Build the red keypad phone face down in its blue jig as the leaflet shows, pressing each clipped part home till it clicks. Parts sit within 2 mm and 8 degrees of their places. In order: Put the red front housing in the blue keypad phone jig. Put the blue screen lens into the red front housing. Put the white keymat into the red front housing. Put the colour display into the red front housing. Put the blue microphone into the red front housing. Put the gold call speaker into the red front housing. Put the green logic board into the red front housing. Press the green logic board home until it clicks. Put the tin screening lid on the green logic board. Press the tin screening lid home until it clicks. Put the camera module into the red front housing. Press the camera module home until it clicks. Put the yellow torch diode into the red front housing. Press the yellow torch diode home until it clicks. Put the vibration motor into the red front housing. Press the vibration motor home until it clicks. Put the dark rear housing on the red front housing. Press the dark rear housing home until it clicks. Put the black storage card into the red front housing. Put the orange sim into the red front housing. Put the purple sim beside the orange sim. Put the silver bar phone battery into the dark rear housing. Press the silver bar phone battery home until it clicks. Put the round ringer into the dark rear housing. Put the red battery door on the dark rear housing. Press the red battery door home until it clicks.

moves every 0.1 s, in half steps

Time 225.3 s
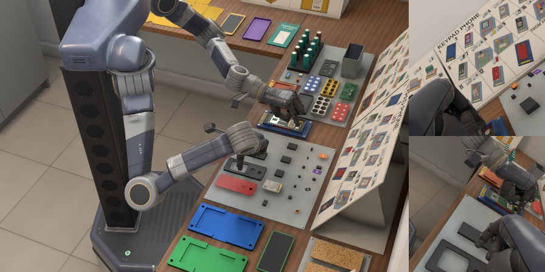C543 R509796534488599506542499591032t515514624i515579625m507544574r490540566l478539560e441782494 L551800574554578469433562540000t521456581i517452624m506456574r490460566l478462559e484782677

L497486503
L496478506499498498500
L496488506
L496504501
L497518499
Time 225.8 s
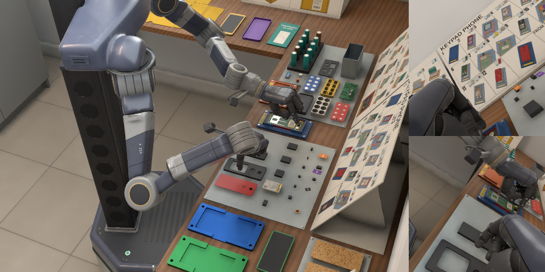C543 R509796534488599506542499591032t515514624i515579625m507544574r490540566l478539560e441782494 L551799574555578469433563539000t521456581i517452624m506456574r490460566l478462559e484782677

L499522498
L500514500
hold
hold
L498500501
L498506501
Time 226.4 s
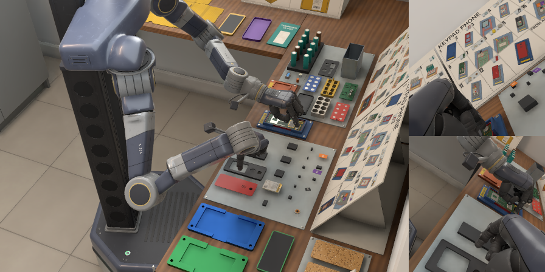C543 R509796534488599506542499591032t515514624i515579625m507544574r490540566l478539560e441782494 L551801574555578469433563539000t521456581i517452624m506456574r490460566l478462559e482784676

L498508501
L499508503
L498508501i500502500
L498510501
L500512500i500502499
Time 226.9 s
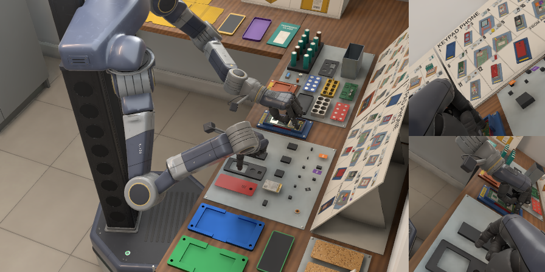C543 R508796534488599506542499591032t515514624i515579625m507544574r490540566l478539560e441782494 L550803574555577469433563539000t521456581i517452625m506456574r490460566l478462559e481784676

L501514502i500501500
L501514502i500500501
hold
L503514501i500502499
hold
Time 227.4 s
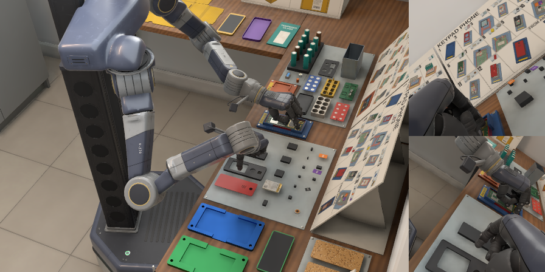C543 R508796534488599506542499591032t515514624i515579625m507544574r490540566l478539560e441782494 L550803574555577468433564539000t521456581i517448625m506456574r490460566l478462559e480785676

hold
L503512501501500502500
Li501505499
hold
Li501506498
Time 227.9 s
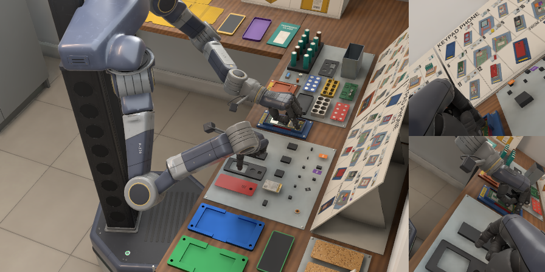C543 R508796534488599506542499591032t515514624i515579625m507544574r490540566l478539560e441782494 L550803574555577468433564539000t521456581i517449626m506456574r490460566l478462559e480785676

Li501506498
Li501507498
hold
hold
Li501508497
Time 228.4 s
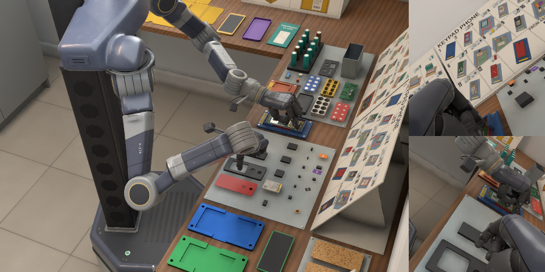C543 R508796534488599506542499591032t515514624i515579625m507544574r490540566l478539560e441782494 L550803574555577468433564539000t521456581i517450625m506456574r490460566l478462559e480785676

hold
hold
Li501507497
hold
hold
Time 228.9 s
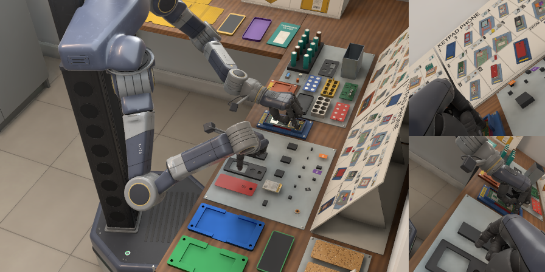C543 R509796534488599506542499591032t515514624i515579625m507544574r490540566l478539560e441782494 L551803574555577468433564539000t521456581i517452624m506456574r490460566l478462559e480785676

hold
hold
R500512500 L497494505
R502524499e491504505 L494472515i501506498
R500524500 L479458539504500507500i501506498
R498518501 L462452563509500514500i500501500
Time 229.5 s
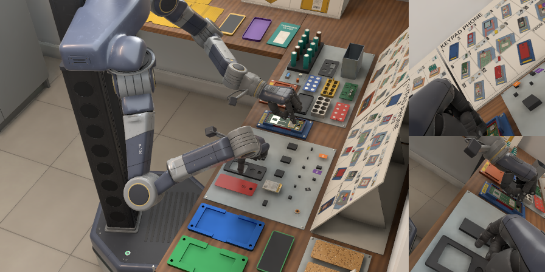C543 R509800534488599506542499591032t515514624i515579625m507544574r490540566l478539560e439783495 L549798578553579469432561539000t521456580i518457623m506456574r490460566l478462559e481782680

R497516503500498500500 L453454579511502520500i500498501e512432580
R499514503 L449454585511502521500i499495502e510418585
R500508500500500500500 L449454587513502521500i500498501e500412582
L449456585513502521500i499498501e491408579
L449456581511502520500e481402574
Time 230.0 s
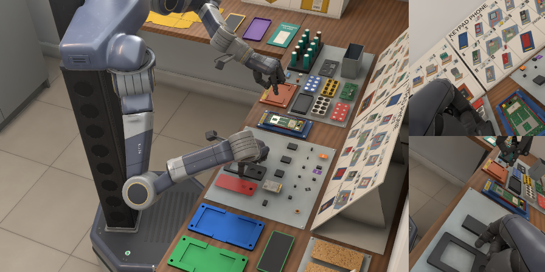C543 R509803534488599507541499591032t515514624i515579625m507544574r490540566l478539560e438784496 L535786601538590478423544546000t521456581i518453624m506456574r490460566l478462559e481761702

L454458575510502518500e474400566
L463468559510502516500e473416551
L474478541506502513500e477436533
L486486522
L494496508503500501500
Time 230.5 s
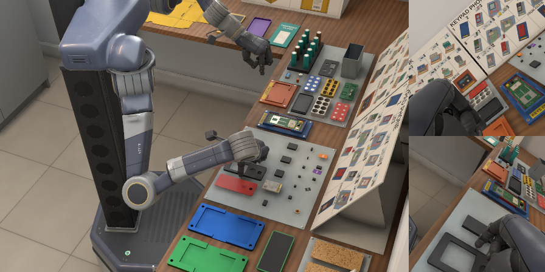C543 R509803534488599507541499591032t515514624i515579625m507544574r490540566l478539560e439784496 L527779615526595483419531549000t521456581i517453624m506456574r490460566l478462559e474742714

hold
hold
hold
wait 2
L499500498
hold
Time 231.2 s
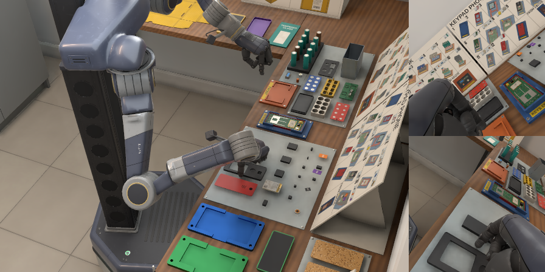C543 R509803534488599507541499591032t515514624i515579625m507544574r490540566l478539560e439784496 L527779615526595484419531550000t521456581i517453624m506456574r490460566l478462559e475742714

hold
hold
Rt500506500i500495500
hold
Rt500506500i500495500
Rt500501500i500496500
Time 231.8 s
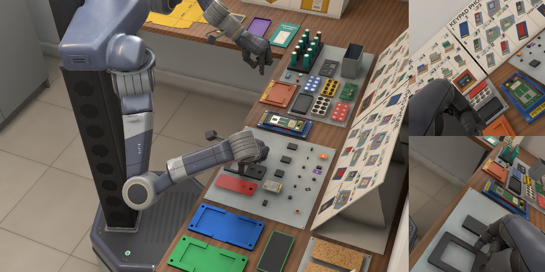C543 R509803534488599507541499591025t515519625i515574625m507544574r490540566l478539560e439784496 L527779615526595484419531550000t521456581i517453624m506456574r490460566l478462559e475742714

Rt500499500i500496500
Ri500495500
hold
Ri500495500
Ri500495500
Ri500495500
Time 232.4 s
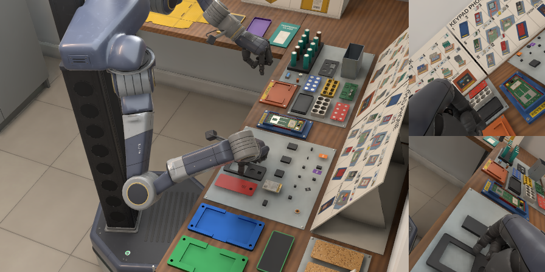C543 R509803534488599507541499591024t515517625i515569626m507544574r490540566l478539560e439784496 L527779615526595484419531550000t521456581i517453624m506456574r490460566l478462559e475742714

Ri500497500
Rt500506499i500495499m500500499r500500499l501500499
Rt501511499i501491498m500500497r500500497l501500497
Rt500511499i501491498
Rm500500497r500500497
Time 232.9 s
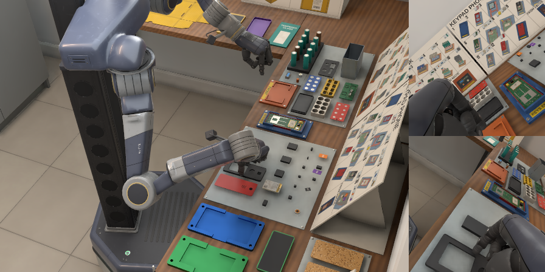C543 R509803534488599507541499591022t515519625i515568626m507544572r490540563l479539557e439784496 L527779615526595484419531550000t521456581i517453624m506456574r490460566l478462559e475742714

Rm500500497r500500497l501500497
Rm500500497
Rm500500497r500500497
Rm500500497r500501497l500500498
R498496501
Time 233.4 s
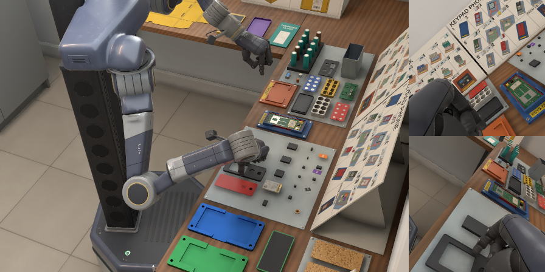C543 R509803534488599506541499591022t515519625i515568626m507544567r490540559l479539554e439784496 L527779615526595484419531550000t521456581i517453624m506456574r490460566l478462559e475743714

R498488501m500500497r500501497l500500498
R499474503
R501462502t501510498m500500497r500501498l500501498
R510460516
R526468540t501507498i501493498m500501499r499502499
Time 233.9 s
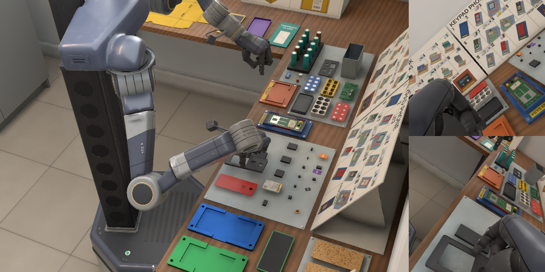C543 R511795536488599506541499591022t515519625i515568626m507544563r490541557l478540551e443781493 L527779615527595484419531550000t521456581i517453624m506456574r490460566l478462559e475742714

R543480564t501505499i501495499m500500502r499501501l500501501
R556492578m500500503r500500502l500500502e574482500
R560500585m500499503r500499503l501500503e578480507
R561502587t500506499i500494498e580482517
R560502590t500507499i500493498r500500501e580482526
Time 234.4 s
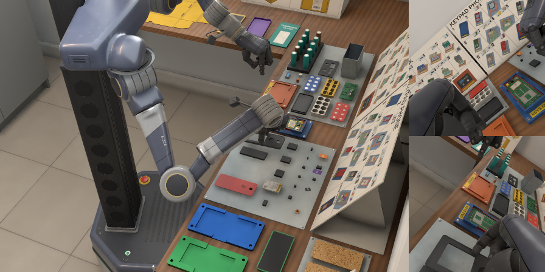C543 R527794558487599506541500591022t515519624i515568625m507544566r490541559l479540554e463776494 L527779615526595484419531550000t521456581i517453624m506456574r490460566l478462559e475742714

R562502589t500508499i501492498r500501499l500500499e580478532
R560502585t500509499i501491498m500501499e575476536
R557502580t500510499m500501498r500501498l500501498
R545508565501502497500r500501498
R532520544m500500498r500501498l500501498
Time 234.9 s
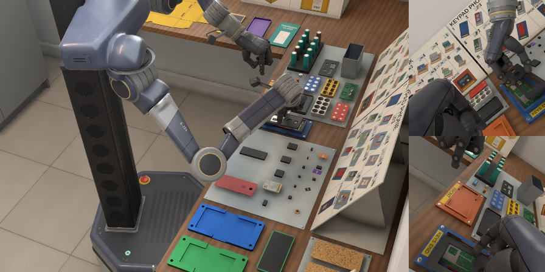C543 R541795579487599506542500591022t515519625i515568625m507545565r490543557l478541552e483770504 L527779615526595484419531550000t521456581i517453624m506456574r490460566l478462559e475742714

R516522522
R504512507
hold
L497498499
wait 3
R499498498
hold
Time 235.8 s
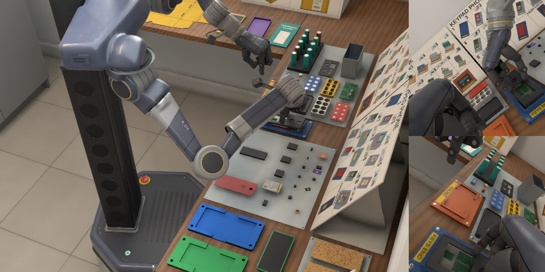C543 R543798581488599507542499591022t515519625i515568625m507544564r490543556l478542551e484771507 L527779615526595484419531550000t521456581i517453624m506456574r490460566l478462559e475742714

hold
hold
R501502502504498507500
R504506505508496512500
R504504505505498509500
R501500502501500504500
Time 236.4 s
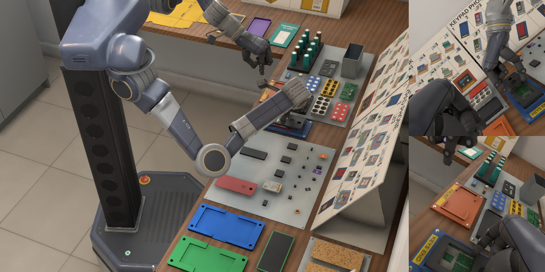C543 R544799582482598510541498591022t515519625i515568625m507544564r490543556l478542551e485770508 L527779615526595484419531550000t521456581i517453624m506456574r490460566l478462559e475742714

hold
hold
R496498499
R494498502
R496500501
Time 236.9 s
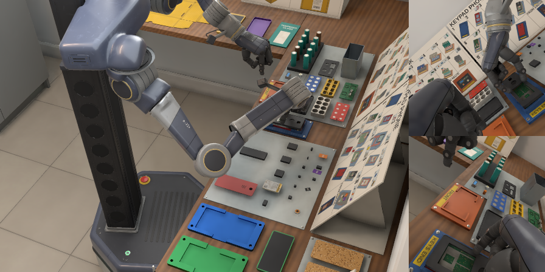C543 R543798582481598510541498591022t515519625i515568625m507544564r490543556l478542551e485770508 L527779615526595484419531550000t521456581i517453624m506456574r490460566l478462559e475742714

R499500498
R501500497
hold
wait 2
R497502499
R497506499
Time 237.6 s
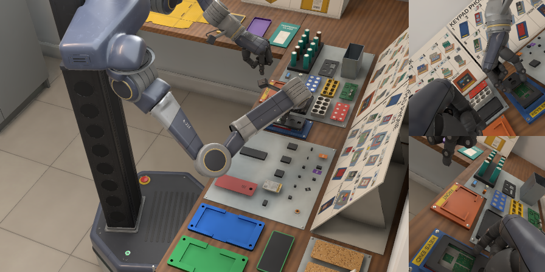C543 R544799582481598510541498591022t515519625i515568625m507544564r490543556l478542551e485770508 L527779615526595484419531550000t521456581i517453624m506456574r490460566l478462559e475742714

hold
hold
hold
Rt500509498i501492498
Rt500504499i501500499m499499504r500498503l501498502
Rt500498500i500508500m499501507r500496505l500499504
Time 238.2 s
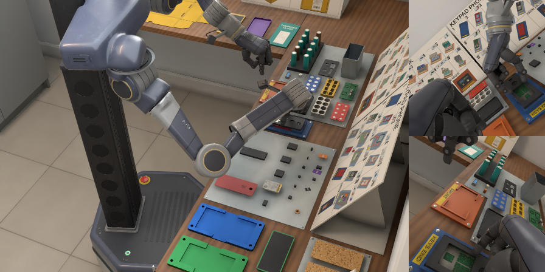C543 R544800582481598510541498591022t515519624i515568625m507544564r490543557l478541551e485771508 L527779615526595484419531550000t521456581i517453624m506456574r490460566l478462559e475742714

Rt500496500i500510500m499501508r500498505l500498505
Rt500495500i500510500m500500507l500499504
Ri500504500r500500502l500500502
Rt500499500r500500502l501500502
Rr500500502
Rr500500502
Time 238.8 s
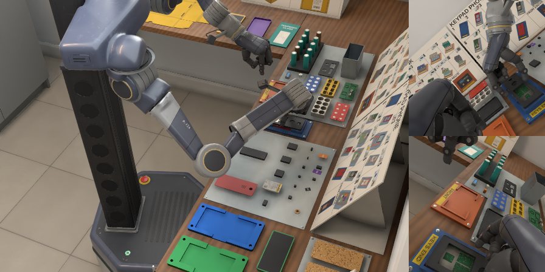C543 R544800582481598510541498591031t515515624i515578625m506544574r490540564l479539558e485771508 L527779615526595484419531550000t521456581i517453624m506456574r490460566l478462559e475742714

Rr500500502l500500502
Rr500500502
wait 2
R503488495
R508478491
R519484481
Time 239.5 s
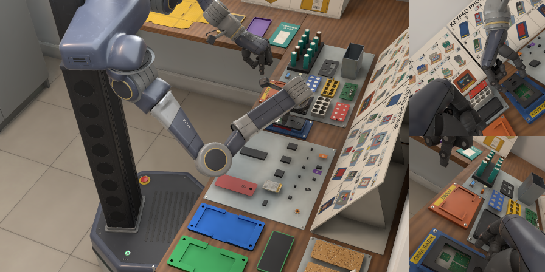C543 R545797581481598510541498591031t515515624i515578625m506544574r490540566l478539559e486770508 L527779615526595484419531550000t521456581i517453624m506456574r490460566l478462559e475742714

R525496475
R517500482
hold
R499498498
hold
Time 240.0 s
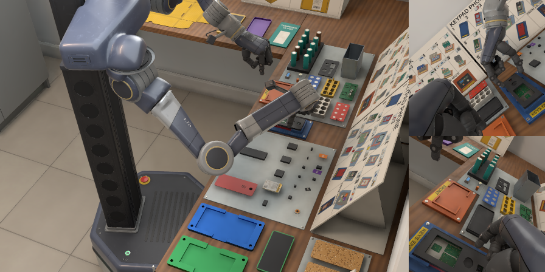C543 R549797578481598510541498591031t515515624i515578625m506544574r490540566l478539559e487768508 L527779615526595484419531550000t521456581i517453624m506456574r490460566l478462559e475742714

hold
Rt500497501i500504501
Rt500489501i500513501
Rt500480500i500521500
Rt500477498i500522498
Rt500483497
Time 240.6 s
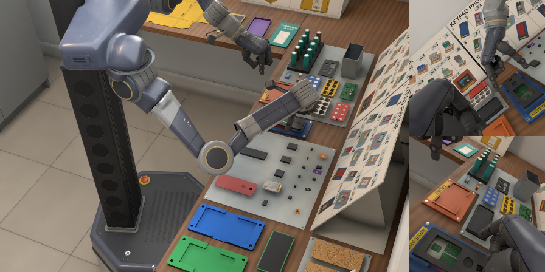C543 R549797578481598510541498591064t515493624i515602625m506544574r490540566l478539559e487768508 L527779615526595484419531550000t521456581i517453624m506456574r490460566l478462559e475742714

hold
hold
Ri500503499
hold
hold
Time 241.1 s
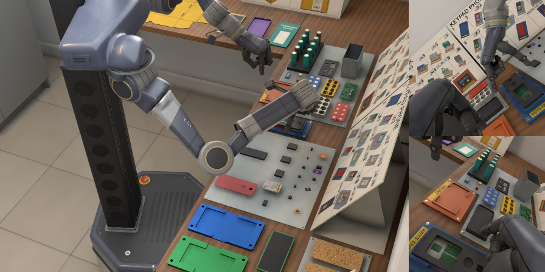C543 R549797578481598510541498591071t515488623i515606624m506544574r490540566l478539559e487768508 L527779615526595484419531550000t521456581i517453624m506456574r490460566l478462559e475742714

hold
hold
R499500484500496500500t500506502i500498501
R501500466500492500500t500515501i500489502e497492486
R504500454501492497500t500518497i500489502e496490482
R504500450499490498500t500513495i500487500
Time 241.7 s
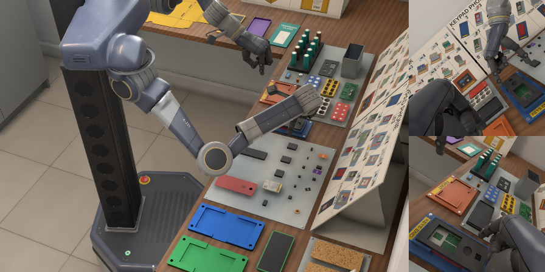C543 R549797572482598509537498593053t515502624i515596626m506544574r490540566l478539559e487767505 L527779615526595484419531550000t521456581i517453624m506456574r490460566l478462559e475742714

R504500448499490498500t500510489i500489493
R504500448499490498500t501510486i500489489
R505500446499488498500t502512488i501489484
R505500446499488498500t502513492i502490488
R504500448499490498500t501510497i501490493
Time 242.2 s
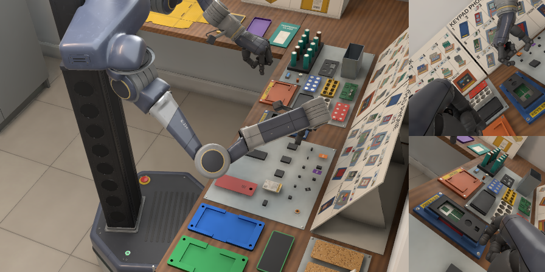C543 R551798557483598507526498596026t517519607i516577610m506544574r490540566l478539559e486765502 L527779615526595484419531550000t521456581i517453624m506456574r490460566l478462559e475742714

R504502448499490498500t501512499i501491498
R504500448499490498500t500507500i501488500
R504500448497490499500i501495500 L499500498
R505500447497490499500i501495500e508476487 L505506484496500495500
R504500448499488498500t500494499i500498499 L514514468494500489500
